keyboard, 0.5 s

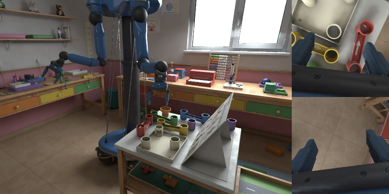R -789 289 1340, -51 79 -34, -83 -56 -5, 94. L 68 348 924, -11 89 -44, -96 2 29, 94. Base. Camera 543, 0 32 95, 100 0 0

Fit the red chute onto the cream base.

L> a62 f81 w36 i23 e3 l6 x34
